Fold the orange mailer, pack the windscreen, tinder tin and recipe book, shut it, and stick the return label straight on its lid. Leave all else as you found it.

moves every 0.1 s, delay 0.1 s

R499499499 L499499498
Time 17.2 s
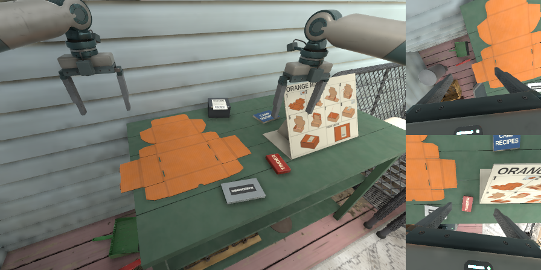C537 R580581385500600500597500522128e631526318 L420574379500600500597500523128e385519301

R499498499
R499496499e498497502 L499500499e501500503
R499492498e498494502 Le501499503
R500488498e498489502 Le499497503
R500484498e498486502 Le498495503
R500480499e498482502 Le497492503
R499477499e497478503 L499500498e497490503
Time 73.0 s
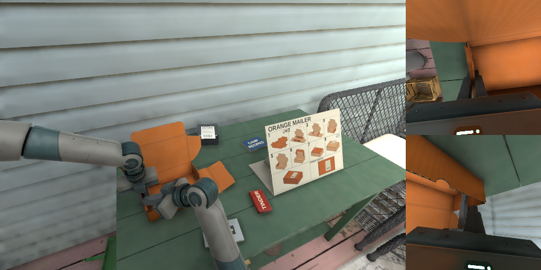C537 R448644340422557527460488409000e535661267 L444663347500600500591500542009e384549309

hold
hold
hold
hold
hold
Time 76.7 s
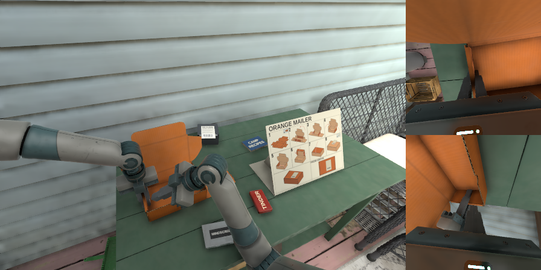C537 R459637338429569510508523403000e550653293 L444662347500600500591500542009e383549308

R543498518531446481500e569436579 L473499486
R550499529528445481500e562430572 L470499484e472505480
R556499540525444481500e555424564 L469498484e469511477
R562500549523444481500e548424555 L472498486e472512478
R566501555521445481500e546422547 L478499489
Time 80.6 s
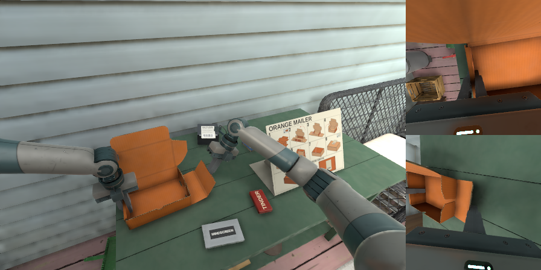C537 R503653374455587479579550536000e594612330 L429662339500600500591500542009e369550297

R470465485
R467471484500500501524
R464479482
R463487481500500500510 L501499499
R461496481
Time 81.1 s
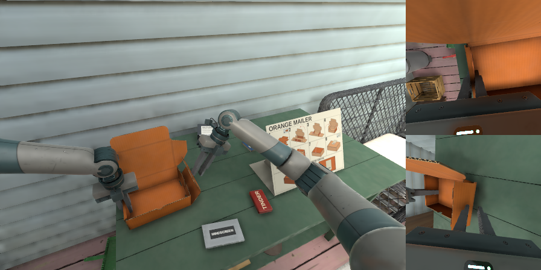C537 R492643370454586479579550536035e589610334 L429662339500600500591500542009e369550297

R462503481500500500500
R468512484
R476518488500500499500
R485523492503500493500
R491525495506500486503
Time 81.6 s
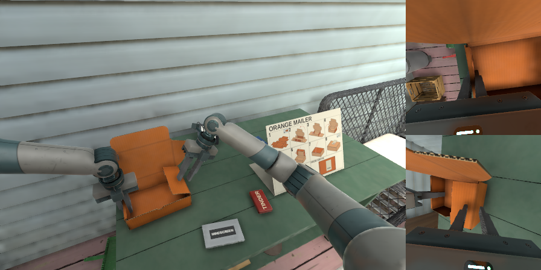C537 R480646364455587479579550536036e580613335 L429662339500600500591500542009e369551297

R494527496510500478500
R497528497512500473500
R500528499514500471500
R502527500513500472500
R502523500511500477500
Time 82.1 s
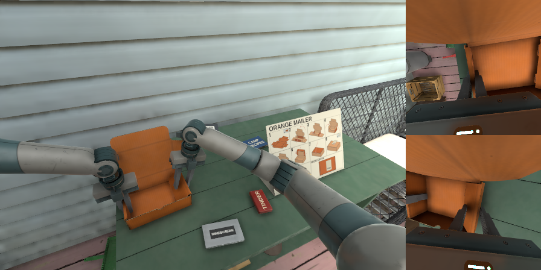C537 R478657363484598492589517541039e566610339 L429662339500600500591500542009e369551297

R503519501508500483500
R505513501505500490500
R507506503503500495485
R507500504
R506497506501500499463
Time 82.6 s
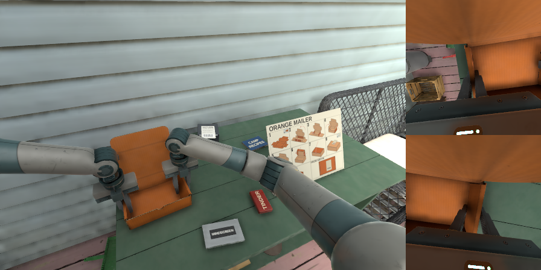C537 R479662363499600499591501542028e560609339 L429662339500600500591500542009e369551297

R506497506
R504497504
hold
hold
hold
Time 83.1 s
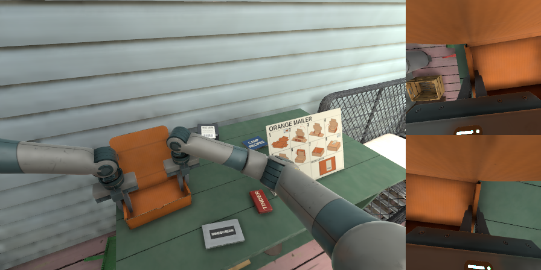C537 R480661365500600500591500542009e561608340 L429662339500600500591500542009e369550297

hold
R500498500500501500508 L501499499500501500517
hold
hold
R501499499
L501492499
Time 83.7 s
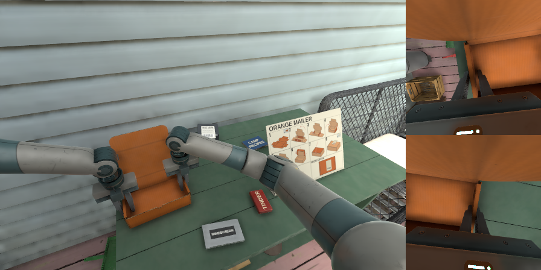C537 R480661365500600500591500541009e560608340 L429662339500600500591500542026e369550297

L501478499
L501460499
L500442499e495467490
L509437498506503501500e496461489
L525443498516508501500
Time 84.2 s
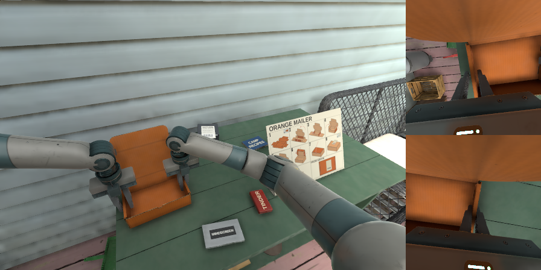C537 R480661365500600500591500542009e560608340 L429650339500600501591499542026e367542294

L542457497527514501500
L553471496535518501500
L560482495538520501497e506525512
L568488498541522500500e511559520
L575490504543522499500e519576528
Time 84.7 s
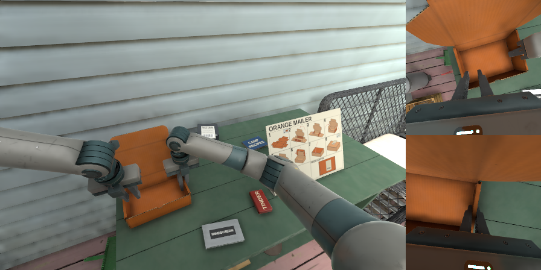C537 R480661365500600500591500542009e560608340 L442637339500595531597492525026e368537294

Re500500500 L578492516540520498497e534573534
L579495526535517497500e546560537
L577500535529514498497e552551536
L573506538525512499500e553546532
L556512535519509500497e543538523
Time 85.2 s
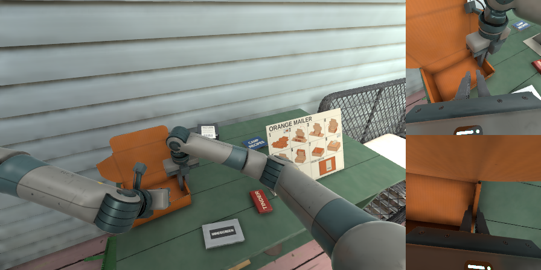C537 R480661365500600500591500542009e560608340 L472635346515568572599486492017e385564309

L537518529513506500500e530532513
L519522519507503500497e515525505
L508523511e508520501
L502522504501501500497
L501519501
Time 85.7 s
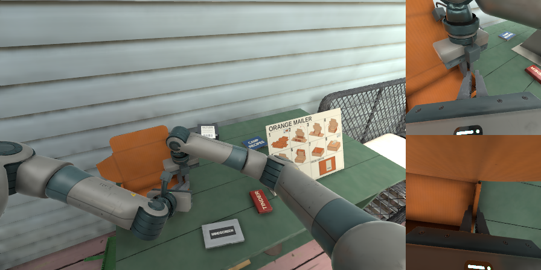C537 R480661365500600500591500542009e560608340 L484642355520557579598487484006e393574312

L500517499500500501497
L499517499499500501500
R500497499500499500508 L500518499
hold
hold
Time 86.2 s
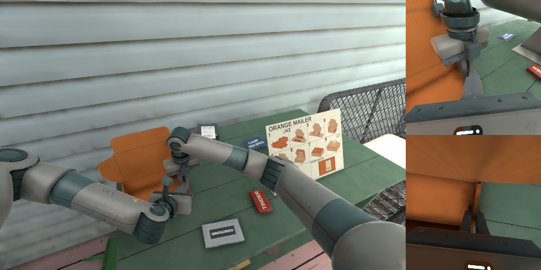C537 R480662366500600500591500542010e560609341 L484644357521554582598487483000e392577312

hold
hold
R500497499501500500500
hold
hold
hold
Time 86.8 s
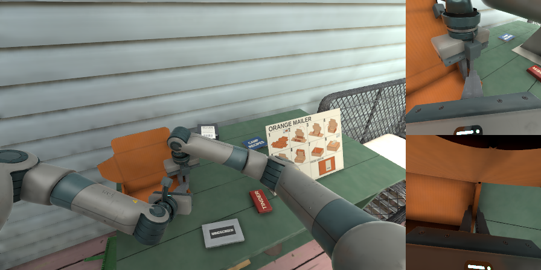C537 R480662366499600500591501542010e561609341 L484644357521553582598487483000e392577312

R500498499500500500516 L498503493495501502500e499491501
L493489488493501502509e493477500
L474480481484496502500e478456495
R500496500e499494503 L454472476475490501511e465438486
R500483499e502481509 L435474470465484501500e455429477
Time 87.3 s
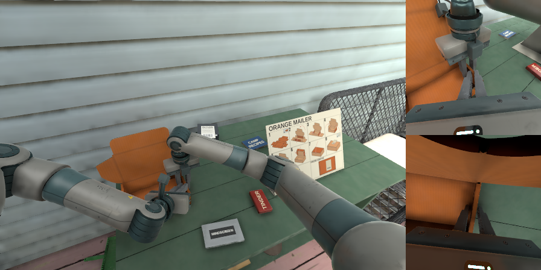C537 R480661365499600499591501542026e560608340 L479640352518563575598486487019e388568310

R500469498e504465516 L425482466459480500510e451429469
R501451498e506446523 L421488465456478500500e452435463
R503437499500500500506e508433526 L421490465455477499511e456444461
R518436498e521436521 L421490464454476499500
R540444497500500500506e540446513 L420488463452475499500
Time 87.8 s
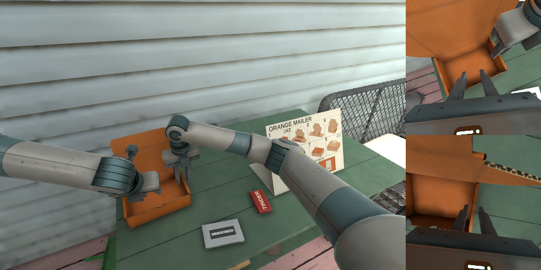C537 R481645365499600501591500542032e564590347 L450636340502594535597490521040e370545297

R563460495e561460503 L435488468460479499500
R579474494 L459489477472486499500
R578484494
R568490494499501500513
R548495488499494499500 L494498491498500500500
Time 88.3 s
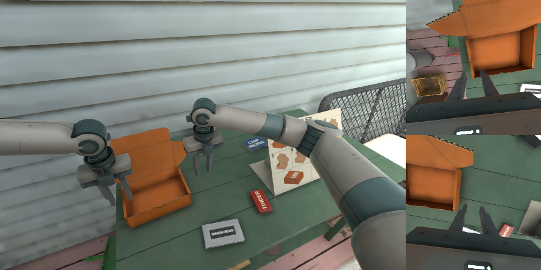C537 R505633364499600501591501541051e588579346 L433633332500600500591500541040e363540290

R530498478499484499518 L487500482500503500500
R517501463499469499500 L476500469500506500500
R511502449499457499518 L467500455500509500500
R510503439500448499500 L461499446500510500500
R509503434500443499518 L459499441500511500500
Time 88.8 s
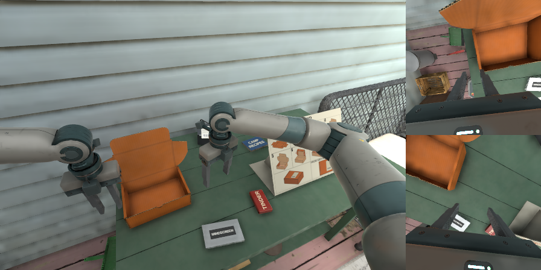C537 R514634351500600500569500572087e598579343 L425633322500600500594500534040e355540279

R510503433500441500500 L462500446500510500500
R510504432499440500512 L469500455499509500500
R510515436499443500500 L479500469e483502467
R509531442499449499500 L488499482499504501500
R507542457499462500500
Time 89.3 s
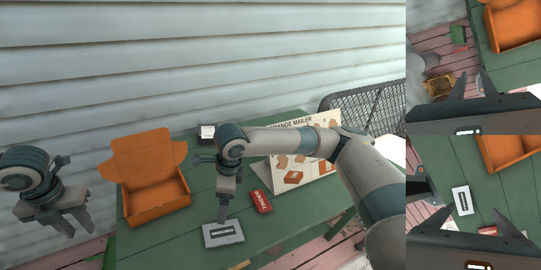C537 R517637327500600501501499600117e600583341 L413633306501600500597499524040e345543262

R504545473499477500500 L499499497
R502536486
R501522494500496500500
hold
hold
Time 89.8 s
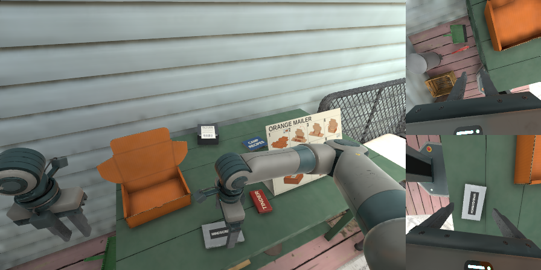C537 R518650320500600500481500598117e601591338 L413633305500600500597500523040e344542261

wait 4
R501500499
hold
hold
hold
R501504500
R501510500
R502517500
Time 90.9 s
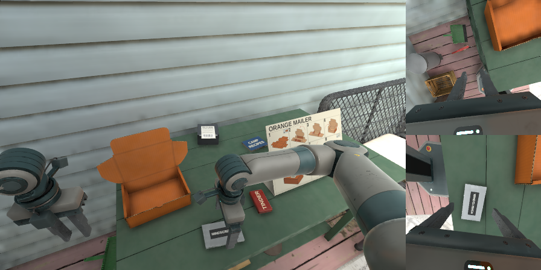C537 R518651320500600500481500598117e601592338 L413633306500600500597500523040e344542261

R502523499
R502526499e502511494
R501526499
R501523499
R500518500500500500460
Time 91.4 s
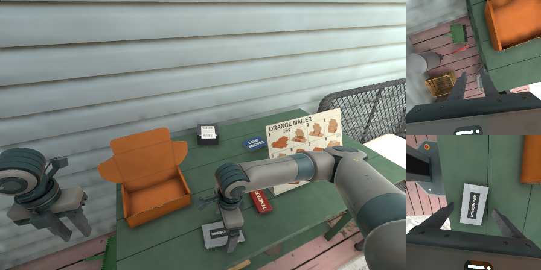C537 R519660320500600500481500598117e602596336 L413633306500600500597500523040e344542261

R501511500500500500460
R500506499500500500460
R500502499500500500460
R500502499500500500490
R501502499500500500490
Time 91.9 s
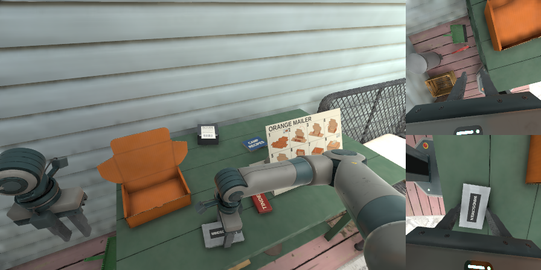C537 R519663321500600500481500598075e602597336 L413633306500600500597500523040e344542261

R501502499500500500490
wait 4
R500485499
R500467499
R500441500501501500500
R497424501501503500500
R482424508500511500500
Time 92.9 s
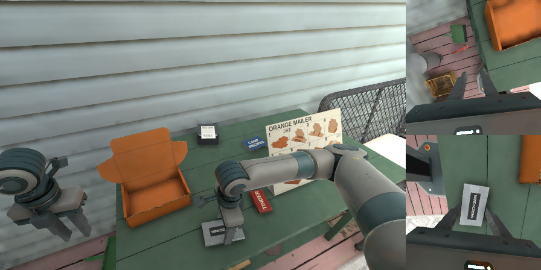C537 R518650321500600500482500598075e601590338 L413633305500600500597500523040e344542261

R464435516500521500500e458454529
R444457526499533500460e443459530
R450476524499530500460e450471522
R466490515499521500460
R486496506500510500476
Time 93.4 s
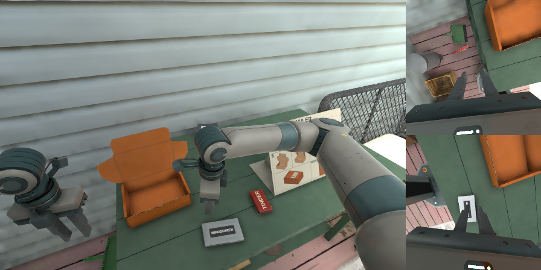C537 R503634328500600499513501599004e585577348 L413633305500600500597500523040e345542261

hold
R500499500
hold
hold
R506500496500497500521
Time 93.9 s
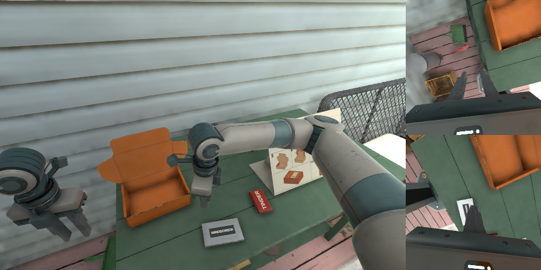C537 R502633329500600500517500599000e584576348 L413633305500600500597500523040e344542261

R513501493500493500540
R522502488500488500540
R528503485500485500540
R531505483500483500539
R532509483500482500538
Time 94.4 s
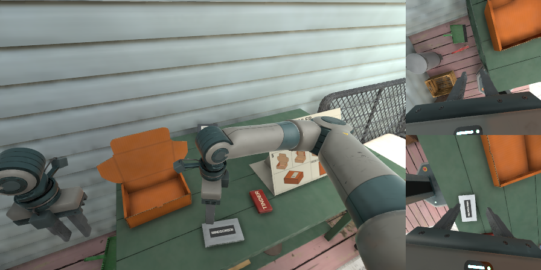C537 R509634325500600500503500600091e590577346 L413633305500600500597500523040e344542261

R530522484500483500500
R527535486500484500500
R519542490
R512541493
R505530496
